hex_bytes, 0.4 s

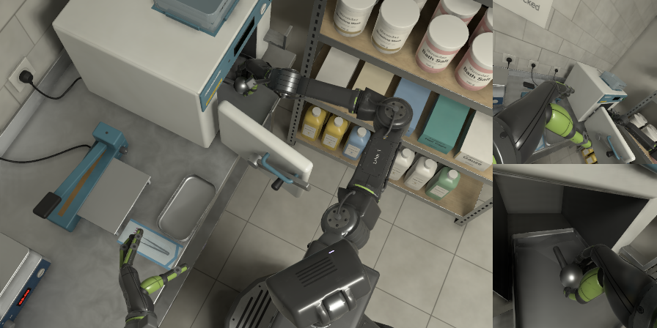R -3 1452 803, -41 91 -6, -30 -7 95, 42, tips 15 16 124, 21 75 125, 3 71 126, -12 66 122, -28 68 109. L -170 1098 217, 51 38 77, 82 5 -57, 96, tips 15 12 123, 21 -106 124, 4 -106 125, -13 -107 122, -28 -104 102. Camera 1553, 1 94 35, 100 -1 0

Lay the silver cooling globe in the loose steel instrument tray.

8367C9737800800800B7F8008008008008008008008008008008008008008008008147EF8497F27D682F2BE80076580F8008B18108008A38008008A580080186E83E
